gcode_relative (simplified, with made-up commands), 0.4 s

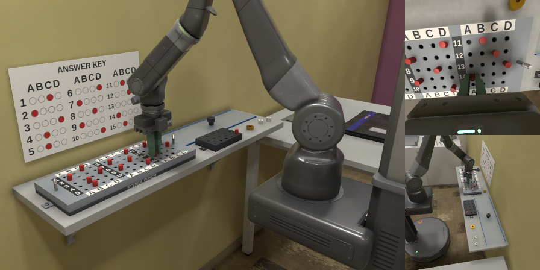R 509 129 49, 0 0 -100, 0 -100 0, 11. Base. Camera -270 814 498, 61 -71 -36, -76 -65 1

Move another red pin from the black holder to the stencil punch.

G91 G1 X-0.1 Y-0.5 Z0.5 A0.0 B0.0 C0.0 S26.5
